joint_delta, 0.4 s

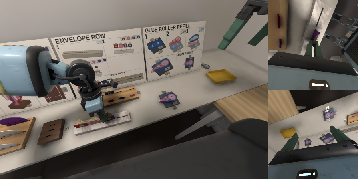R joints 22 125 29 103 127 -97 27, 418 -401 1102, 0 0 -100, 0 100 0, 110. L joints 141 25 -114 111 -59 70 -8, 386 75 852, -33 -6 -94, -93 -14 33, 7. Torso joints 330. Base. Camera 213 -17 1224, 62 -14 -77, -23 -97 0

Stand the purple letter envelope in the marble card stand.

L496499498499497498500510
